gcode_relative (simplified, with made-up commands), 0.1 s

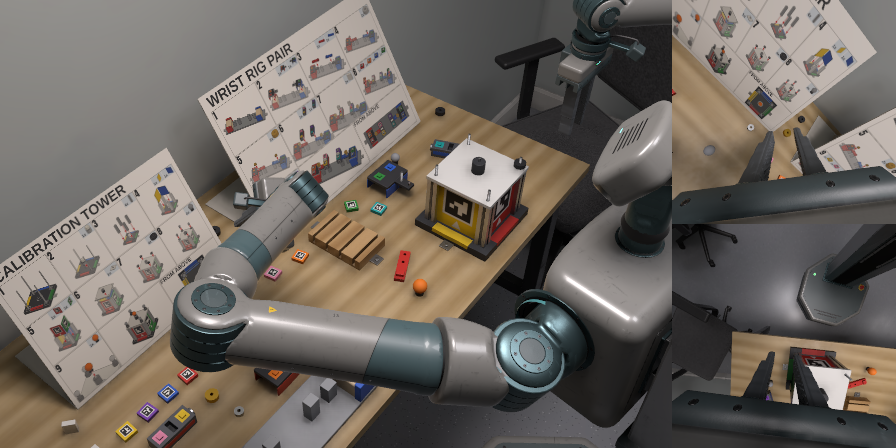R 382 -340 257, 0 0 -100, -11 99 0, 34. L 685 269 149, 63 9 -77, 71 -47 53, 36. Base. Camera -248 848 1275, 53 -46 -71, -68 -73 -3

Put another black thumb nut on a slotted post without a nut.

T2 G91 G1 X7.9 Y-5.6 Z-3.9 A4.2 B-1.0 C-4.3 S36.0
